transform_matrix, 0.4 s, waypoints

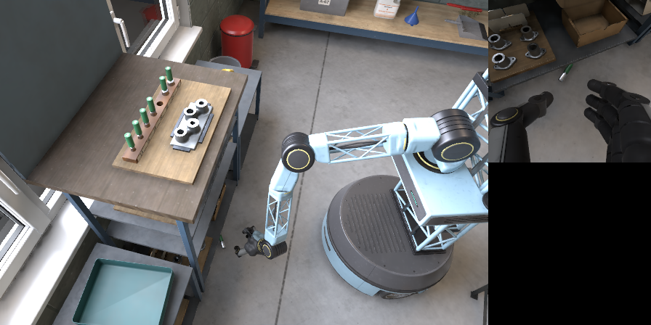R 736 20 186, 44 -44 -79, -71 -71 0, 60, tips 0 -43 176, 30 40 178, 0 41 178, -30 41 178. Base. Camera 799 678 1771, -5 -58 -81, -100 6 2
matrix: 0.554 -0.709 0.437 0.736 -0.558 -0.706 -0.437 0.020 0.618 -0.002 -0.786 0.186; gripper: 0.060; thumb: 0.000 -0.043 0.176; index: 0.030 0.040 0.178; middle: 0.000 0.041 0.178; ring: -0.030 0.041 0.178
base: 0.000 0.000 0.000

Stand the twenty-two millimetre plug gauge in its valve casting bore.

matrix: 0.554 -0.708 0.437 0.736 -0.558 -0.706 -0.437 0.020 0.618 -0.002 -0.786 0.106; thumb: 0.000 -0.042 0.176
